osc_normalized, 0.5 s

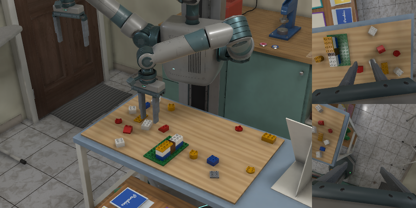R 420 -432 270, 0 0 -100, 0 -100 0, 128. L 614 24 89, 1 1 -100, -20 -98 -1, 50. Base. Camera 1887 647 1009, -78 -36 -52, -41 91 -3

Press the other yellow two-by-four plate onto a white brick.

[0.000, 0.000, 0.000, 0.000, 0.000, 0.000, -1.00, -0.433, -0.416, -0.166, -0.001, -0.006, 0.068, 0.22, 0.000, 0.000, 0.000]
